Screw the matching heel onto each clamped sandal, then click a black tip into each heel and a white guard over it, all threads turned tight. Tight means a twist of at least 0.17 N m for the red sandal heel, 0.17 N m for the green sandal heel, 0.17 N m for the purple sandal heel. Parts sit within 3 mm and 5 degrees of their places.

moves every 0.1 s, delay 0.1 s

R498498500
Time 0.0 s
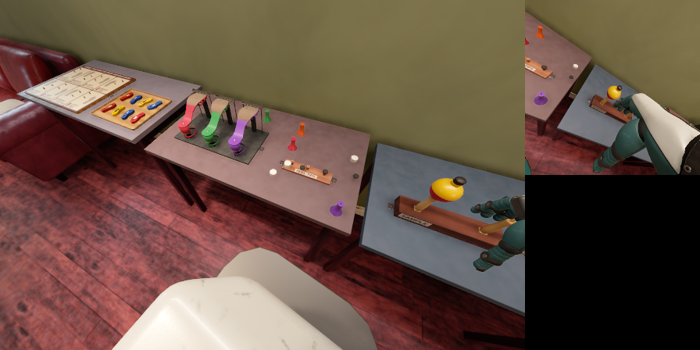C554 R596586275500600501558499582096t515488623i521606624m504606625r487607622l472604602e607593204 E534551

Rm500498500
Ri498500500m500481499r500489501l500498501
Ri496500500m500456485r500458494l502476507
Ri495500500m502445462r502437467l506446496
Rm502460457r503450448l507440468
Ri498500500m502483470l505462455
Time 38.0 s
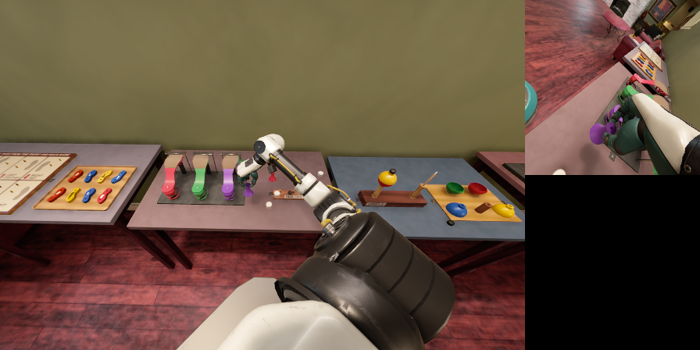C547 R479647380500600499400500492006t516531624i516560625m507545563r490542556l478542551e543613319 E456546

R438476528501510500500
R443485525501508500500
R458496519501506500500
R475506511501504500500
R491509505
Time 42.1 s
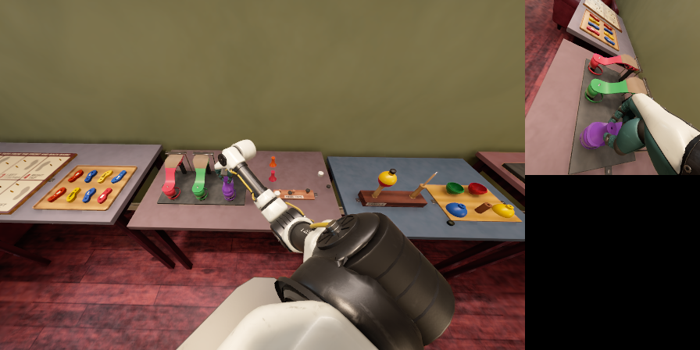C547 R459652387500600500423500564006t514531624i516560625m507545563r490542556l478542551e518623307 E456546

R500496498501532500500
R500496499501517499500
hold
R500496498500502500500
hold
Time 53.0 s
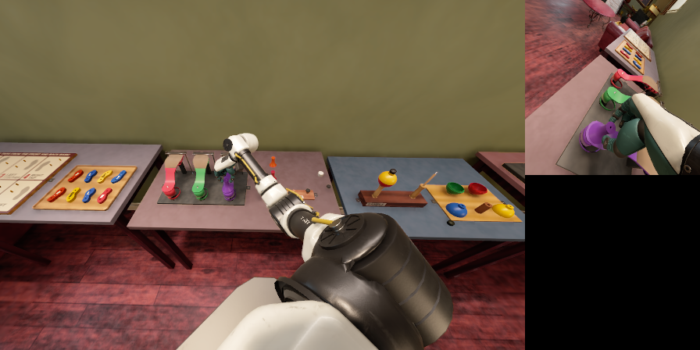C547 R459652387500600500400500504013t515526624i515565626m506544574r490540566l479539560e519614319 E456546

Rt500503500i501494500
Rt500504500i501494500
Rt500503499i500494498
Rt501517495i503481492m500500498r500501498l500500498
Rt503531487i506469483m500500497r500500497
Rt505539481i509462477m500500497r500500497l501500497
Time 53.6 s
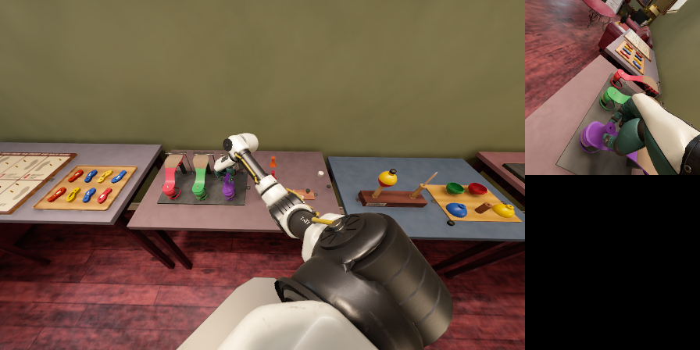C547 R459652387500600500400500504007t515530624i516559625m506544574r490540566l479539559e519614319 E456546

Rt505540479i509461475m500500497r500500497
Rm500500497r500500497l501501498
Rt503533485i507466481m500500497r500500497l501500498
Rt502525490i505472487m500500497r500500497l500500498
Rt501517494i504480491m500500497l500500498
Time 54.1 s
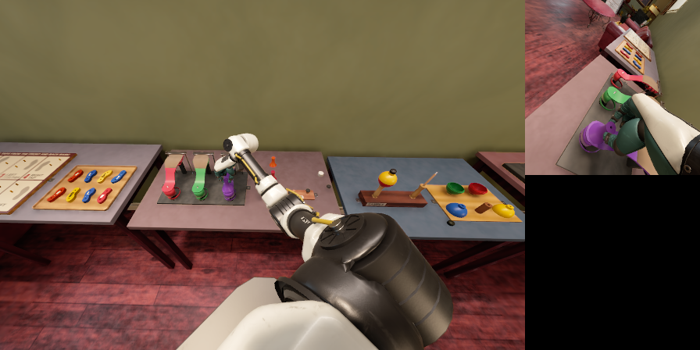C547 R459652387500600500400500504005t516531623i516559625m506544569r490540560l479540555e519614318 E456546

Rt501517494i503481492m500500497r500501497l500500498
Rt502519493i502478490m500500497l500501498
Rt504523491i503474488m500500497l500501498
Rt504519493i500478490m500500497r499501498l500501498
Rt508522492i497475488m500501498
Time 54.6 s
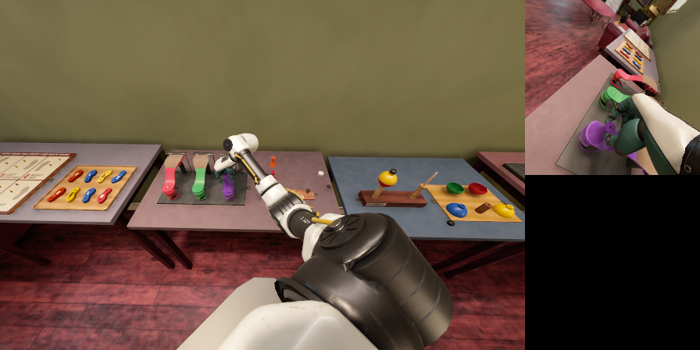C547 R459652387500600500400500504004t511532623i520558625m506544564r490541557l479541552e519615318 E456546

Rt509527489i504471485r500501499l500501499
Rt509532486i506468482r500502500
Rt510536483i507465479
R501497499501504500500t510539480i508462476
R501497498501521499500t510539479
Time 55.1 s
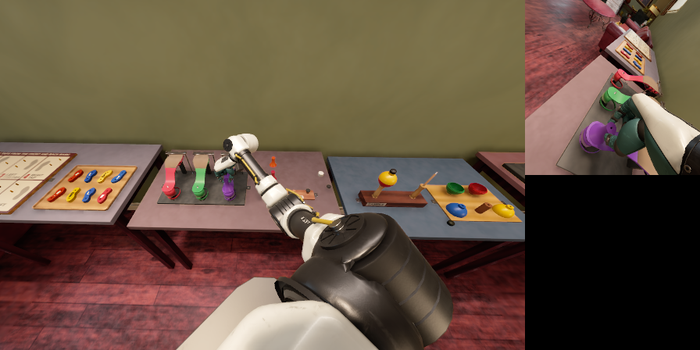C547 R459652387500600500400500504005t513531623i516558625m506545562r490543556l478542551e520615318 E456546

R500497498500536500500
R500496497500532500500
hold
hold
hold
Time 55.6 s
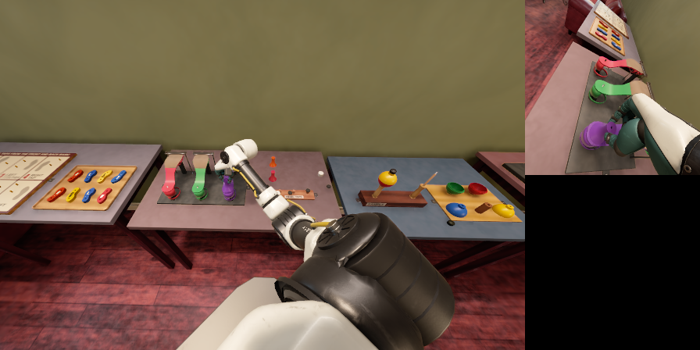C547 R459652387500600500408500540005t514532623i516559625m506545562r490543556l478542551e521620311 E456546

R499497498500519500500
R499497498500534500500
R498496497501531500500
R498496497501515500500
hold
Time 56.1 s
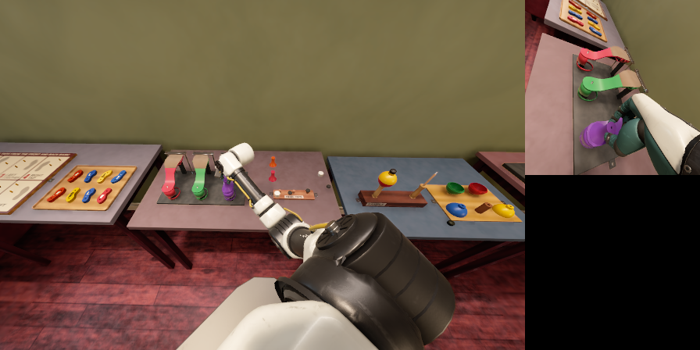C547 R459652387500600500424500565005t513532623i516559625m506545562r490543556l478542551e518624306 E456546

hold
R499497498500520500500
R499497499500537500500
R498496498500534500500
Rt511538480i509461476
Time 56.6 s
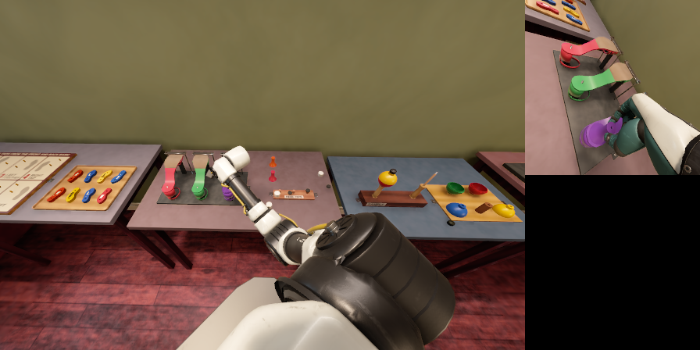C547 R459652387500600500449500586005t513532623i516559625m506545562r490543556l478542551e512626300 E456546

hold
hold
hold
R497497498500518500500
R496497498500533501500
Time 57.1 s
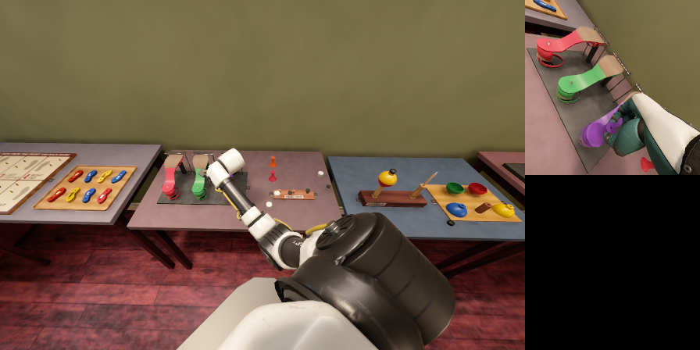C547 R459652387500600500457500590005t516532623i516559625m506545562r490543556l478542551e510626299 E456546

R496496498500530501500
R496496498501514500500
hold
hold
hold
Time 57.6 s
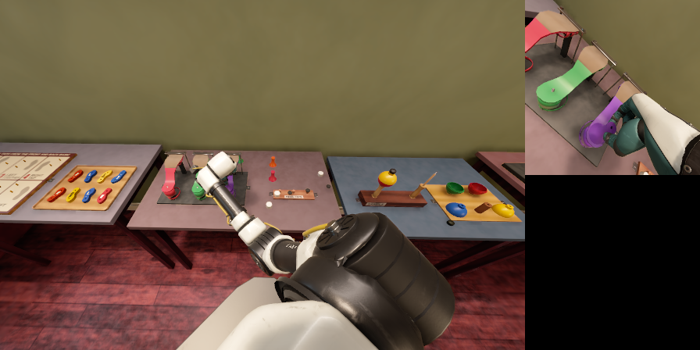C547 R459652387501600501487499599005t515532623i516559625m506545562r490543556l478542551e504625297 E456546

R497496499500502501500
R497497499500504501500
hold
hold
hold
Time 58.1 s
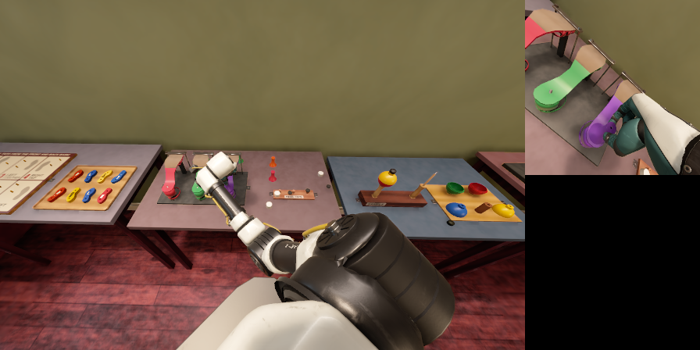C547 R460652387500600501490499600005t516532623i516559625m506545562r490543556l478542551e503625297 E456546

R500498499500500500500
hold
hold
hold
R500498499
hold
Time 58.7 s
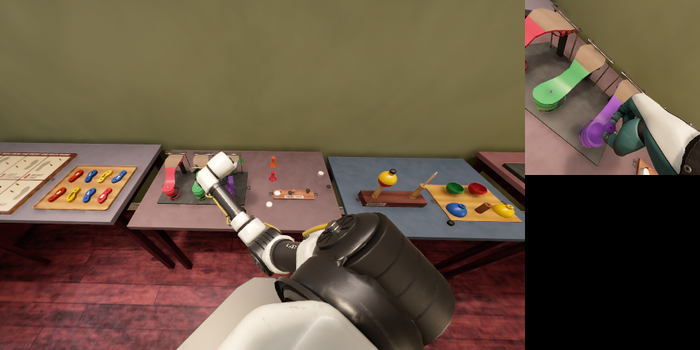C547 R460652387500600501491499600005t517532623i516559625m506545562r490543556l478542551e504625297 E456546

hold
hold
Rt504538480
R500498499
hold
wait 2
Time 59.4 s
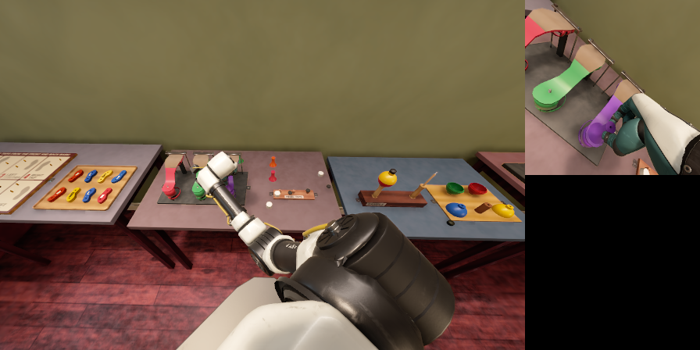C547 R460652387500600501490499600006t518531623i516559625m506545562r490543556l478542551e504625297 E456546

Rt502525490i505475488
Rt500504499i501495499
Rt500498500i500502500
Rt500497500i499504500
Rt500494500i499508500m500500502r500499501l500499501
Rt498489500i499513500r500500503
Rt498492501i500510500m500499507r500499504l501498505
Rt498496501i500505500m500497506r500499503l501499504
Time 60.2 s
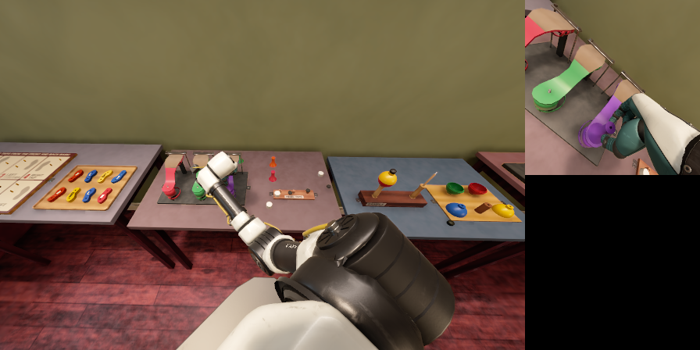C547 R460652387500600501490499600021t517522624i515571625m506545564r490543558l478541552e505625297 E456546

Rm500499508r500497504l501498504
Rt499501500r500498504l501498503
Rr500499505
Rm500500502r500500502l500500502
Rr500500502
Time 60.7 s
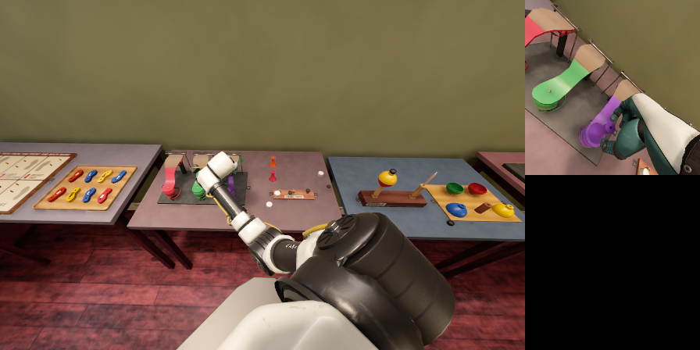C547 R461652387500600501490499600023t515520624i515573625m506543573r490540564l479538558e505625297 E456546

hold
R500498495l500501501
R499496488
R502495483500498500500
R509495486500492500500
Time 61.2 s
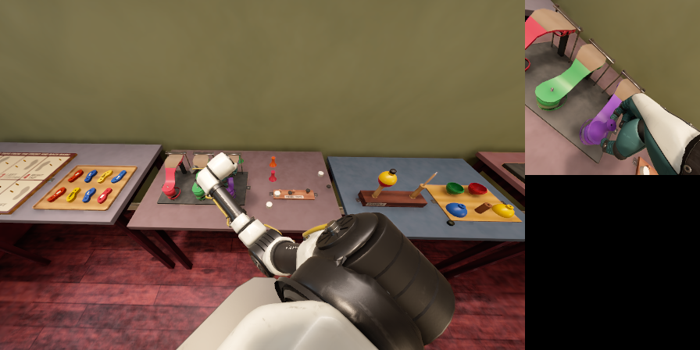C547 R460652384500600501490499599023t515520624i515574625m506543574r490540566l479539559e505626294 E456546

R515497491500486500500
R515498491500482500500
R510498489500481500500i500493499
R502498487500482500500
R494499487500482500500i501491499
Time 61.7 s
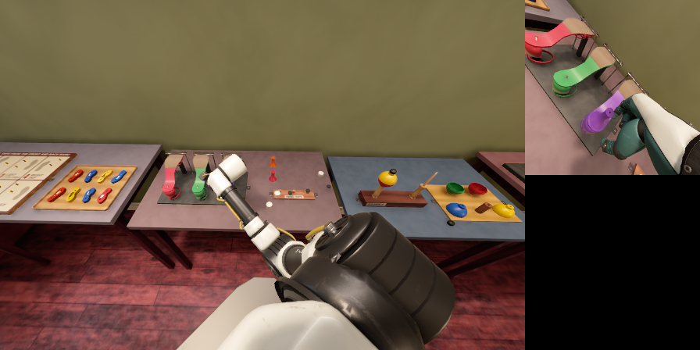C547 R465652380500600501467499594026t515520624i514579626m506543574r490540566l479539559e514629293 E456546

R487499490499481500500i503490499
R481499493499480501500i503488499
R478499498498479502500i503488499
R483500505499479501500
R498501517500481499500i500504501
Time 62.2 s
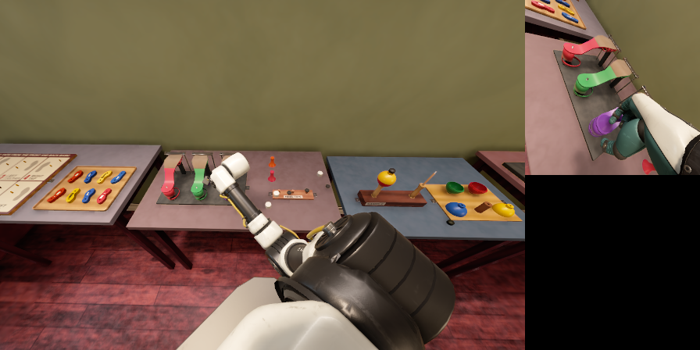C547 R460651380500600500439500579019t515520624i516566624m507543574r490540566l479539559e516628298 E456546

R511500521500481500500i499506501
R518499518500482500500i499507501
R522497514501482500500i498510502
R524497512502483499500i496511501
R523498509502484499500i494507500
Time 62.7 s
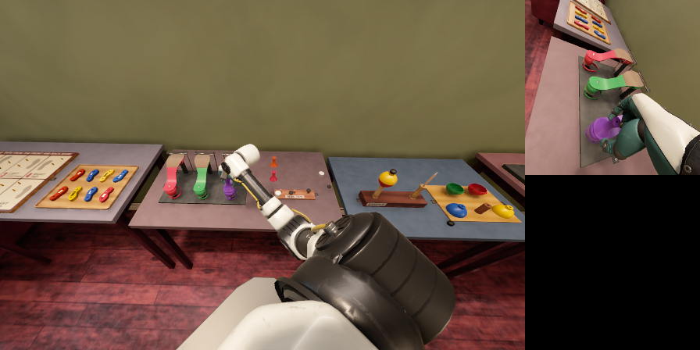C547 R464652385499600499418500558023t515520624i521573626m506543574r490540566l479539559e526624308 E456546

R518499504502485499500i492501499
R511499500502485499500i490495499
R504499497501485499500i490488499
R498498497501485499500i492483499
R495498500501485499500i495480499
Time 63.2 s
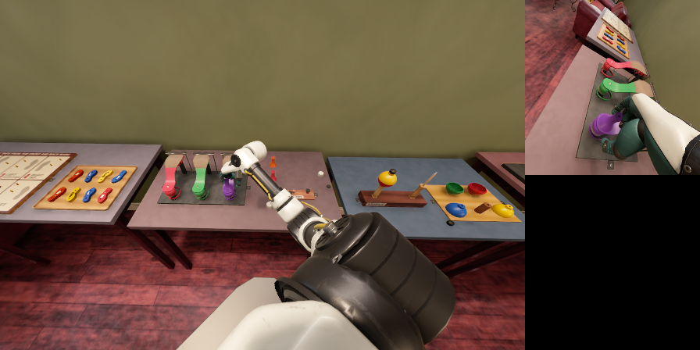C547 R467652382499600500405499531030t515520624i515587626m506543574r490540566l479539559e533621311 E456546

R493498506501484499500i498479498
R495498513500484499500i500481498
R494498516500486499500i500483498
R490499513501492499500i500486498
R488499509
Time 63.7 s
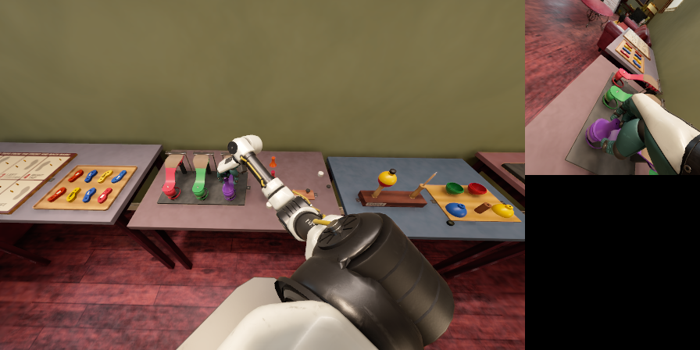C547 R463652385499600499400499505021t515520624i514570625m507543574r490540566l479539559e525616318 E456546

R492499507
R497498505501501500500i498499499
Ri498501500
Ri498503500
Ri498505500
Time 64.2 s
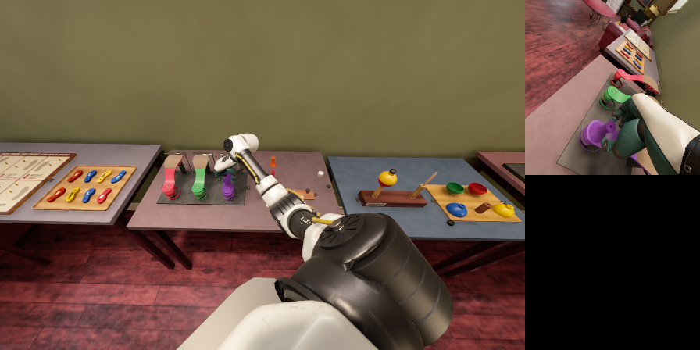C547 R460652387500600500400500504019t515520624i515565624m507543574r490540566l479539559e520615318 E456546

Ri499507501
R499498498i500506501
R499498498
R499498498
Ri500501500
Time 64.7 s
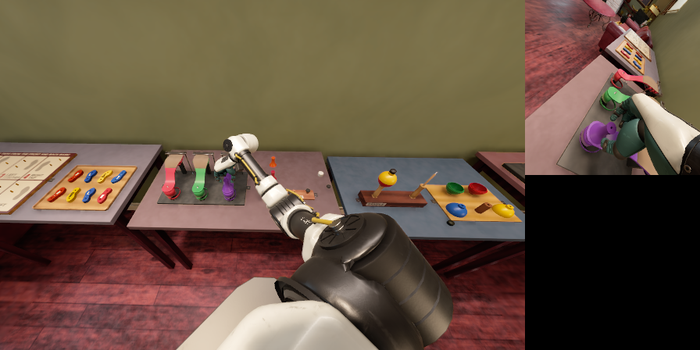C547 R459652387500600501400500504022t515521624i515572625m507543574r490540566l479539559e519615318 E456546

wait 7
R500498500
hold
hold
hold
R501498500t500505500i500495500
R501497500
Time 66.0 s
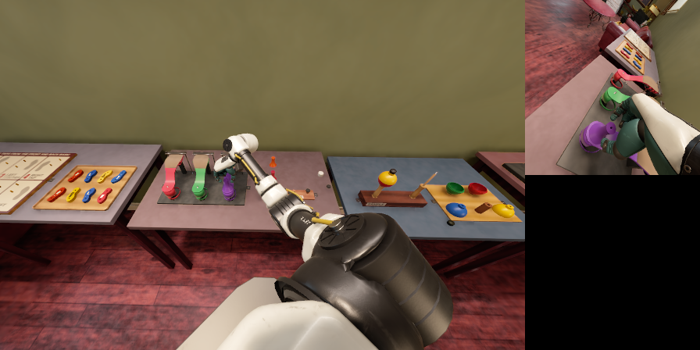C547 R459652387500600500400500504023t515520624i515573625m507543574r490540566l479539559e519615318 E456546

R501497500500501500500t500505500i500495500
Rt500504500i500495500
Rt500504500i500495500
Rt499504500i500495500
Rt499504500i500495500
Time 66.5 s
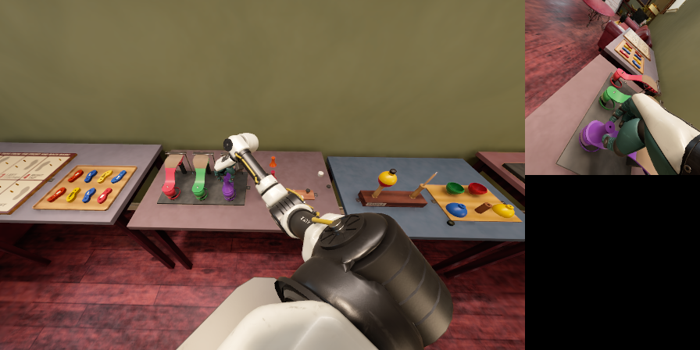C547 R460652387500600500400500505012t515527624i515566625m507543574r490540566l479539559e519614319 E456546

Rt500504500i501495500
Rt500504500i500499500
Rt501507498i501492497
Rt502523491i504475490m500500497r500501498l500500498
Rt505537481i508462479r500500497l501500497
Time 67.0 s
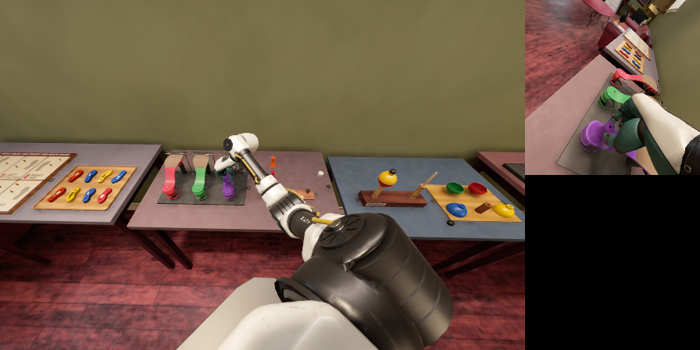C547 R460652387500600500400500505006t515532624i515562625m507543574r490540566l479539559e519614319 E456546

Rt506541477i509459475m500500497r500500497
Ri509459475m500500497r500500497l501501497
Rt506540478m500500497r500500497
Rm500500497r500500497l500500498
Rm500500497r500500497l500500498
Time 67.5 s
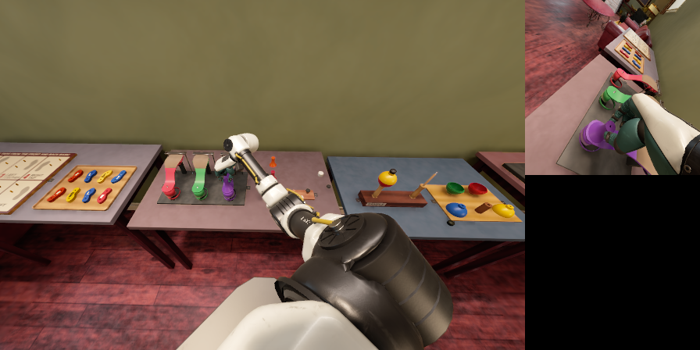C547 R460652387500600500400500505003t515534624i516561625m507544569r490540561l479540555e519614318 E456546

hold
Rm500500497r500501497l500501498
hold
Rm500500497l500501498
R499496498m500501498r499501499l500501499
hold
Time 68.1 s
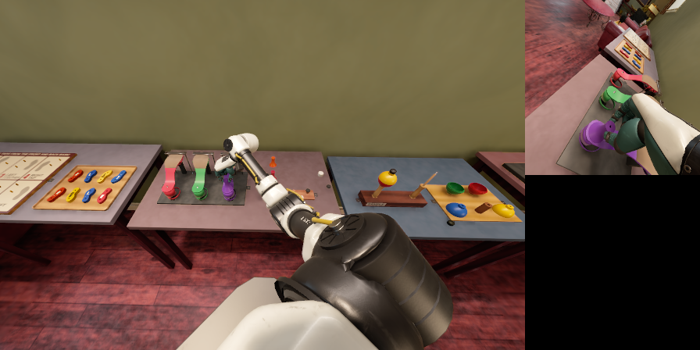C547 R460652387500600500400500505003t515534624i516561625m507544565r490541557l478541552e519614318 E456546

hold
R499497498500520499500m500501499r500502499
R499497497500537500500
R499496497500534500500
hold
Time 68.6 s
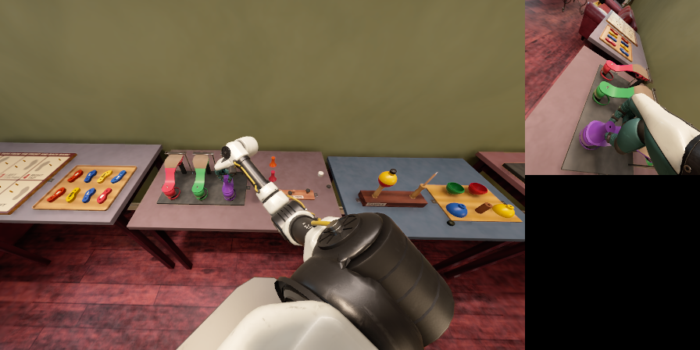C547 R460652387500600500407500537003t511535623i516561625m507545563r490543556l478542551e521620312 E456546

R498496498500504500500
Rt512539478
hold
R499496498500510500500
R498496498500530500500
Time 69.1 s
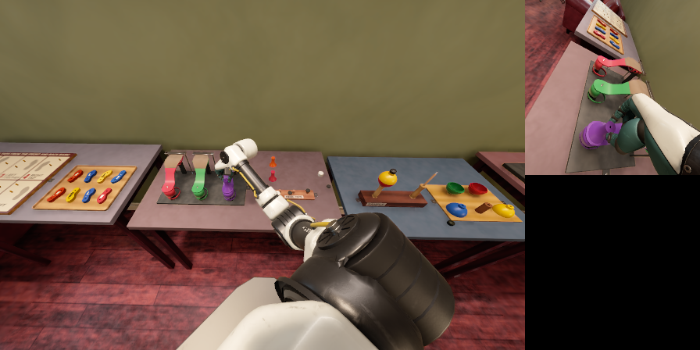C547 R459652387500600500410500543003t510535623i516560625m507545563r490543556l478542551e521620311 E456546

R498496498501536500500
R499496498501524500500t515539478
hold
Rt520539478i508462477
hold
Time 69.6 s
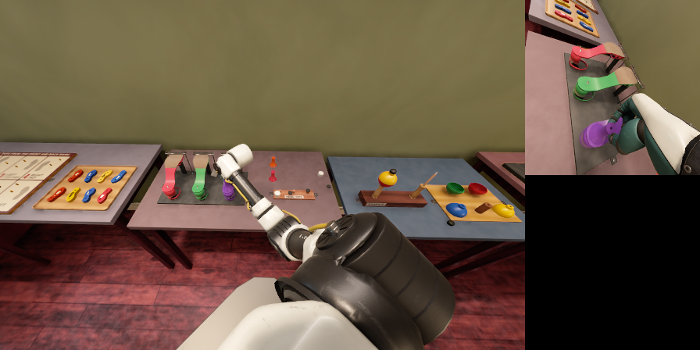C547 R459652387499600500429500570001t506536622i517558624m507545563r490543556l478542551e518624305 E456546

hold
Rt521539477
R500495498
R500494498
Rt522540476i508463477
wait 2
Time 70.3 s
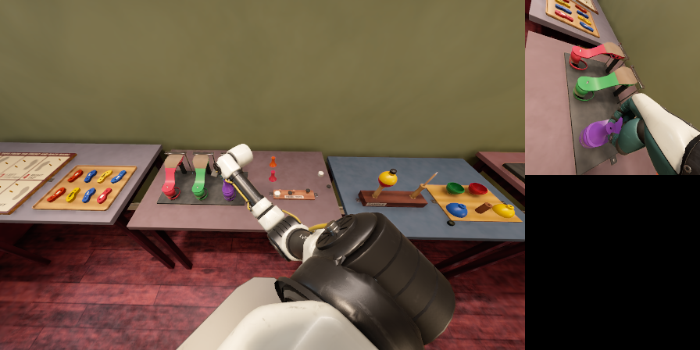C547 R460652387500600500428500570001t507535622i517558624m507545563r490543556l478542551e518624305 E456546

R499494497500507499500
R498494497500512499500
R497494497501510500500
R498494497501505500500
hold
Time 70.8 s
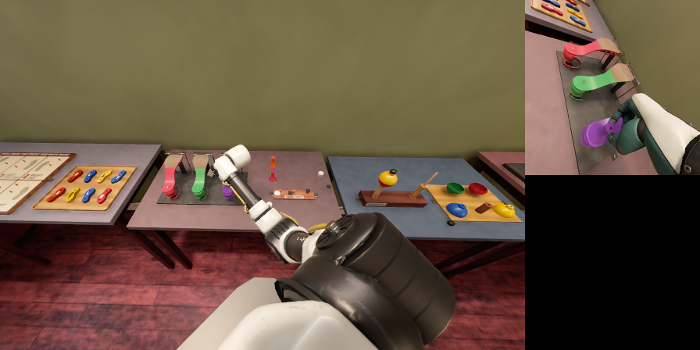C547 R459652387500600500436500577002t507535623i517558624m507545563r490543556l478542551e516625303 E456546

hold
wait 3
R500498498500500500500
hold
hold
hold
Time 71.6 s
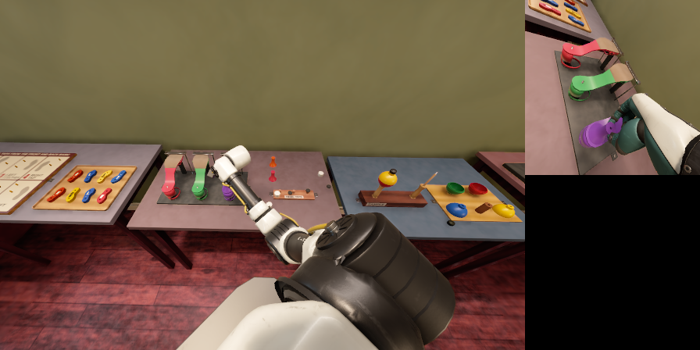C547 R460652387500600500436500577001t507535622i517558624m507545563r490543556l478542551e516625303 E456546

R500498499500500500500
hold
hold
hold
R500498499500500500500
hold
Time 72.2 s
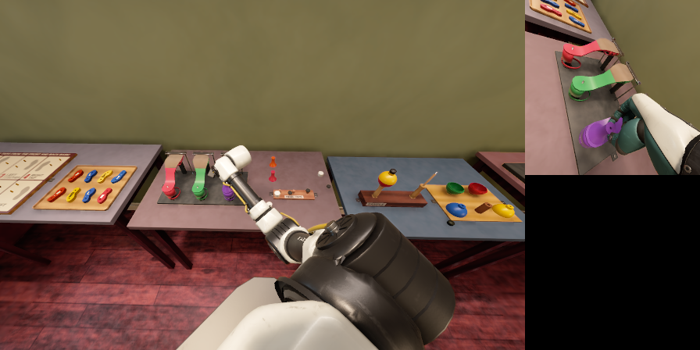C547 R460652387499600500435499576001t508535622i517558624m507545563r490543556l478542551e516625304 E456546

Rt522540475i508464478
hold
Rt517535483i505469484
Rt508514496i502488495
Rt500499500i500501500
Rt500497500i499503500
Rt501496500i499504500
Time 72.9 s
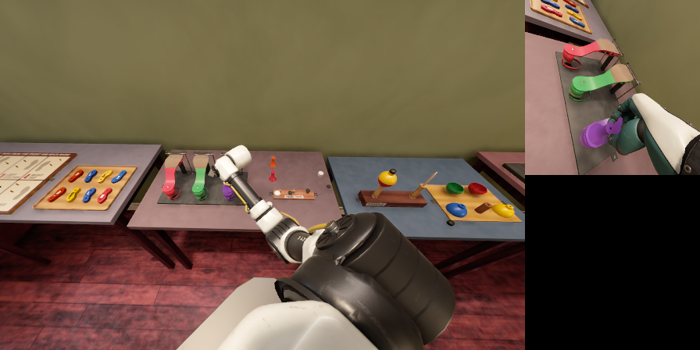C547 R460652388499600500435499576005t506533623i517560625m507545563r490543556l478542551e517625304 E456546

Rt505487500i499513500m500499505r500500503l500499503
Rt508486501m500499506r500498506
Rt506492501i499507500m499500506r500499504l501497504
Rm499500506r500498505l501499504
Rt501501501i499500501m500499505r500499504l501499504
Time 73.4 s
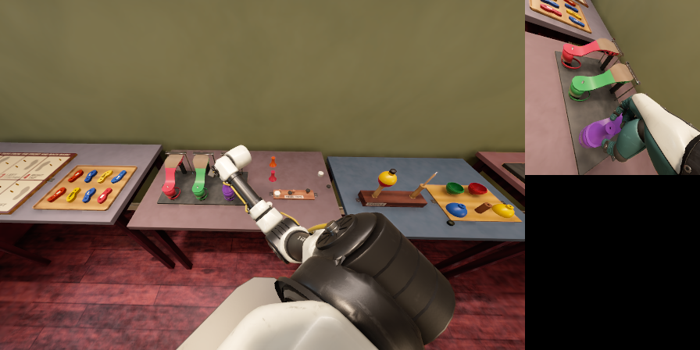C547 R460652388499600500435499576023t514520624i516572625m506545570r490542561l479539556e516625304 E456546

Rm500499504r500498503
Rr500500502l500500502
Rt501501500r500500502
Rl500500501
R500497498
R499491497500502499500
R498482497
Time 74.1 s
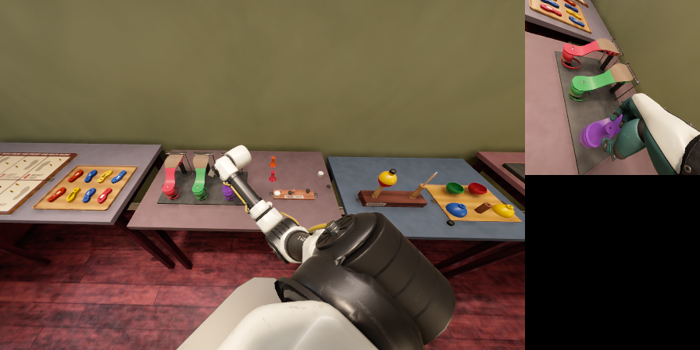C547 R460652388499600500435499576022t515521624i515573626m506543574r490540566l479539559e516625304 E456546

R506474503500503499500
R517471511500505499500
R535478524499509499500
R548489534498512499500
R556504540498514499500
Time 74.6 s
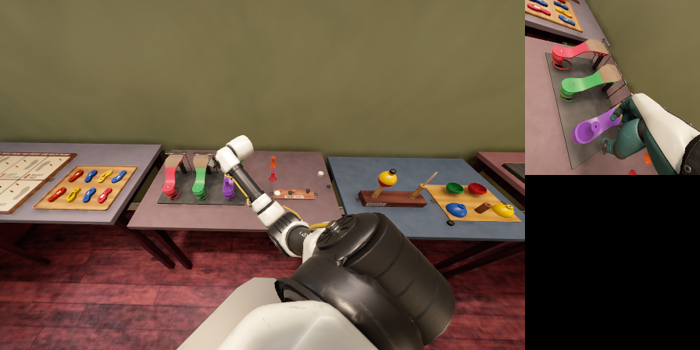C547 R468642393501600499443501582022t515521624i515573626m506543574r490540566l479539559e523620312 E456546

R556513541499514500500
R555522539500514500500
R555527537501514500500
R555532533501514500500
R554533528502513501500
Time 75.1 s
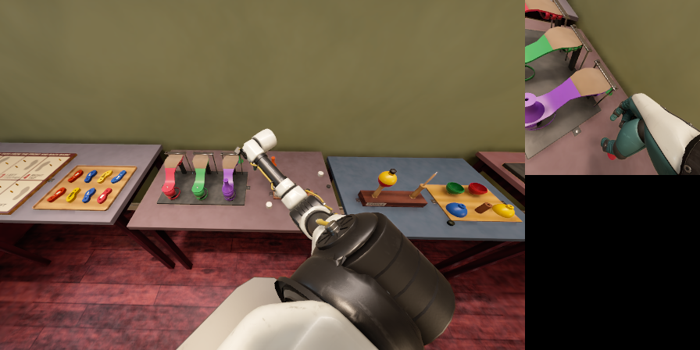C547 R492650410501600497461503592022t515521624i515573626m506543574r490540566l479539559e535615318 E456546

R549532521502511501500
R542529515502509500500
R530521509502506499500
R519514505502504499500
R508506501
